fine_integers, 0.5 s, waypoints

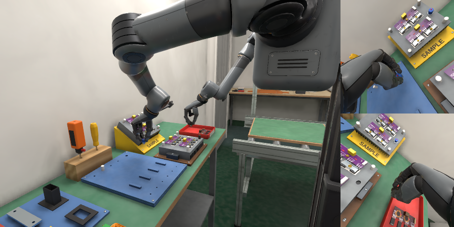R 516 -327 92, -2 1 -100, 100 8 -2, 7, tips 18 34 123, 25 59 125, 6 56 124, -14 43 56. L 588 15 95, 1 0 -100, -100 2 -1, 8, tips 17 -35 123, 25 -59 124, 6 -59 124, -14 -42 56. Base. Camera 39 665 414, 51 -82 -24, -85 -52 -2
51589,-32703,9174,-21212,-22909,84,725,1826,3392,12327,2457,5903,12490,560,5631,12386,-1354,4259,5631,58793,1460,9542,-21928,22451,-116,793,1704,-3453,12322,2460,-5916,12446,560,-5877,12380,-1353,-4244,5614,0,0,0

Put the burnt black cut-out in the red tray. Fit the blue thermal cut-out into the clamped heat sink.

55011,-43964,8573,-21151,-23047,-8,0,1921,4950,11807,2358,5005,12182,560,4940,11993,-1334,4181,5699,51980,-8980,9422,-20645,23637,31,0,1870,-4691,11927,2411,-5272,12222,560,-5431,12221,-1340,-4229,5642,0,-1,0
